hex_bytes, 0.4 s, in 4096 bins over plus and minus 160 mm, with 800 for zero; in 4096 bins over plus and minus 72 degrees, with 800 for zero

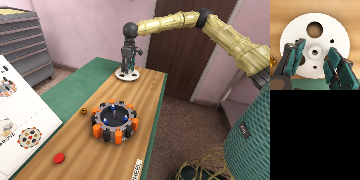R -5 401 750, 0 100 0, -56 0 -83, 50. Camera 463, 6 60 80, 99 -10 0

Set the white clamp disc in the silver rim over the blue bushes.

8017FA89C7FF8047F68D1
